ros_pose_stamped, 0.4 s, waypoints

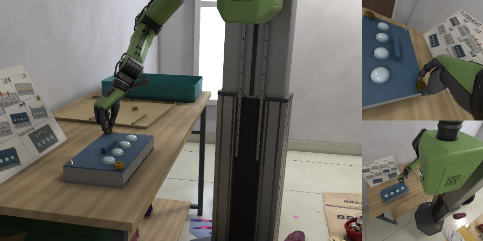R 283 -387 67, 1 0 -100, 93 -38 1, 3, tips 1 35 125, 27 61 126, 7 45 69, -10 42 62. Base. Camera 1269 363 461, -86 -42 -28, -44 90 2
pose: {position: {x: 0.2830, y: -0.3866, z: 0.0670}, orientation: {x: 0.830, y: 0.558, z: 0.002, w: 0.004}}
gripper: {position: 0.0028}
thumb: {thumb_x: 0.0012, thumb_y: 0.0352, thumb_z: 0.1249}
index: {index_x: 0.0267, index_y: 0.0613, index_z: 0.1258}
middle: {middle_x: 0.0066, middle_y: 0.0447, middle_z: 0.0690}
ring: {ring_x: -0.0100, ring_y: 0.0423, ring_z: 0.0619}
base: {forward: 0.0000, left: 0.0000, turn_left: 0.000}

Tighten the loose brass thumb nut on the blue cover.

pose: {position: {x: 0.2830, y: -0.3866, z: 0.0666}, orientation: {x: 0.830, y: 0.557, z: 0.001, w: 0.004}}
gripper: {position: 0.0066}
thumb: {thumb_x: -0.0023, thumb_y: 0.0323, thumb_z: 0.1247}
index: {index_x: 0.0302, index_y: 0.0644, index_z: 0.1258}
middle: {middle_x: 0.0066, middle_y: 0.0447, middle_z: 0.0691}
ring: {ring_x: -0.0099, ring_y: 0.0423, ring_z: 0.0611}
